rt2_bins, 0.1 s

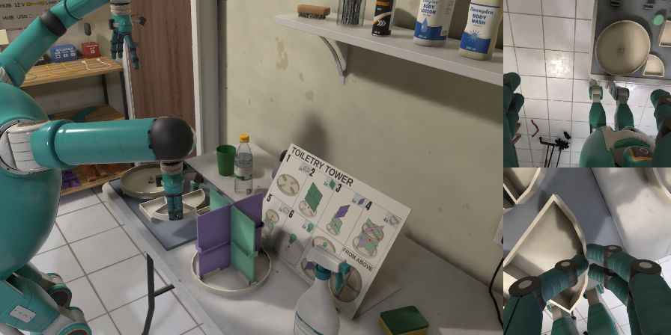R 393 -247 819, 1 -1 -100, -44 -90 1, 0, tips 0 -7 144, 12 6 146, -12 6 146. L 473 187 1164, 0 0 -100, 0 -100 0, 126, tips 0 75 145, 12 -74 147, -12 -74 147. Base. Camera -109 -1228 1571, 55 69 -48, 79 -61 2

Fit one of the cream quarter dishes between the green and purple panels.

0 125 124 131 128 128 126 255 128 128 128 128 128 128 128 128 128 128 128 128 128 128 128 0 128 128 128 128 128 128 128 128 128 128 128 128
